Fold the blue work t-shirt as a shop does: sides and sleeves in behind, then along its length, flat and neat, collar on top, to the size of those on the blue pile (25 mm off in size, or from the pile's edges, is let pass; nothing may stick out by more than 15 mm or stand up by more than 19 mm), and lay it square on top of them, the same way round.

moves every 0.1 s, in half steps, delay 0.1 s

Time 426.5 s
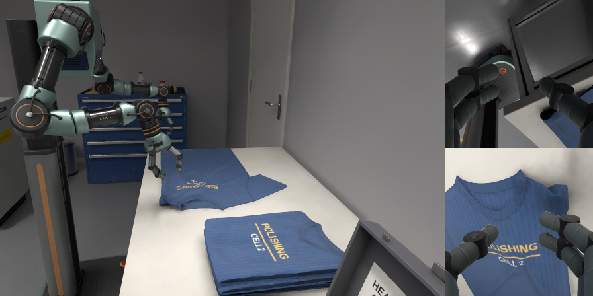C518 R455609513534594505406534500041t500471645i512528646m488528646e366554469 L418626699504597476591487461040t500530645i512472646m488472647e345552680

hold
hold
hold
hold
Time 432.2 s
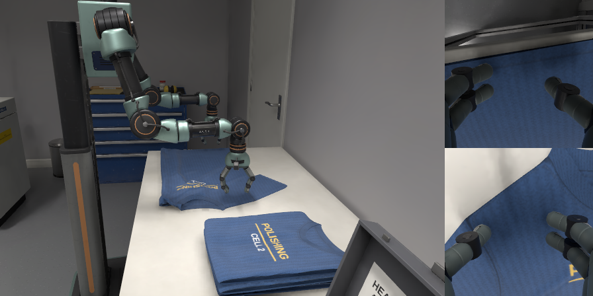C518 R514629524500600500400500505056t500463645i512535646m488536646e436565507 L487628672500600501600500497052t500535645i512466646m488466646e411563649

R496526501 L499528493
R497528503 L499528493
R499522501 L499522496
R497516500 L497516497
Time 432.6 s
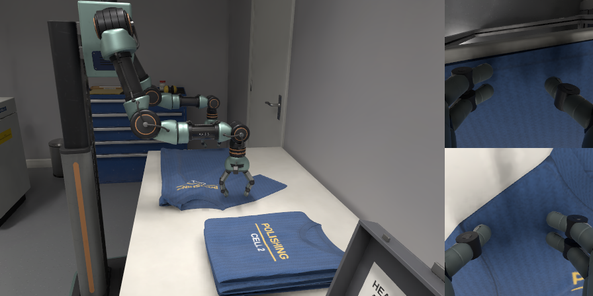C518 R514633524500600500400500505056t500463645i512535646m488536646e436565508 L487633671500600501600500497052t500535645i512466646m488466646e412562648

R497512500 L499514499
R497510500 L497512500
R499508501 L499508501
R500506500 L499504501
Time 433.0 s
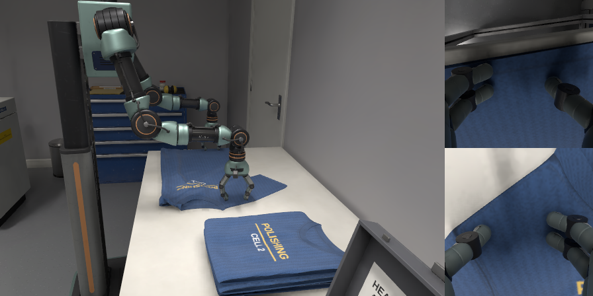C518 R514637524500600500400500505056t500463645i512535646m488536646e437565509 L487637670500600501600500497052t500535645i512466646m488466646e412562648

L497504500
hold
R499506501
Ri500500501m500500501 Li500499501
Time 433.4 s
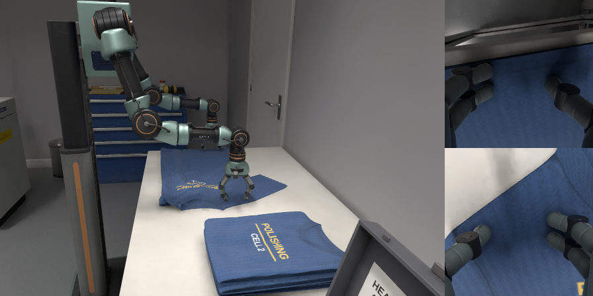C518 R514637524500600500400500505056t500463645i512536646m488536646e437565509 L487637670500600501600500497052t500535645i512466646m488467646e413562648

hold
Rt500504501i500496501m500496501 Lt500496501i500503501m500504501
R497506500t500505500i500495500m500495500 Lt500495500i500505500
Rt500505500 Lt500495500m500505500
Rt500505500i500495500m500495500 L500504500t500494500i500505500m500505500
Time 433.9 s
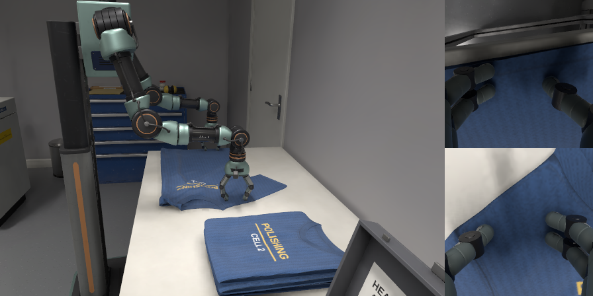C518 R514637524499600500400499505049t500467645i512533646m488534646e437565509 L487637670499600501600501497045t500531646i512469646m488469647e413562648

Rt500505500i500495500m500495500 Lt500495500i500505500m500505500
Rt500505500 Lt500495500m500505500
Rt500505500i500495500m500495500 Lt500495500i500505500m500505500
Rt500505500 Lt500495500m500505500
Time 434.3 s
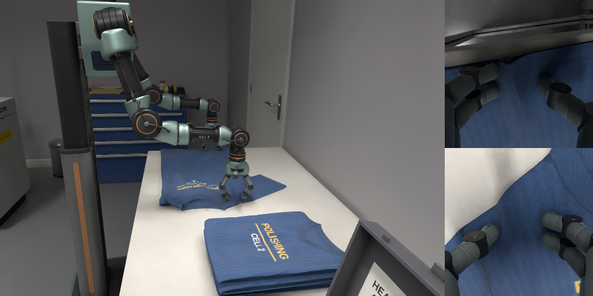C518 R514637524499600500400499505041t500472646i512530646m488530646e437565509 L487637670499600501600501497036t500526646i512473646m488473646e413562648

Rt500505500i500496501m500496501 Lt500495500i500504500m500505500
Rt500505500i500496501m500496501 Lt500495500i500504500m500504500
Rt500505500i500496501m500496501 Lt500495500i500504501m500504501
Rt500505500i500495500m500495500 Lt500495500i500504501m500504501
